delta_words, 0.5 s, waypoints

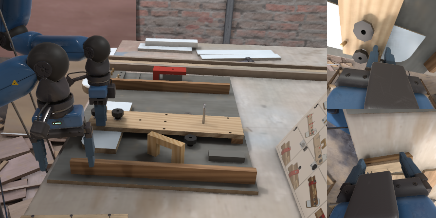R -197 464 648, 6 100 0, 99 -6 9, 90. L -179 546 983, 0 100 0, 3 0 -100, 20. Base. Camera 1411, 1 46 89, 100 -2 0

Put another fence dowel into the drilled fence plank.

R right 0 L right 44 up 39 away 64 B500500500
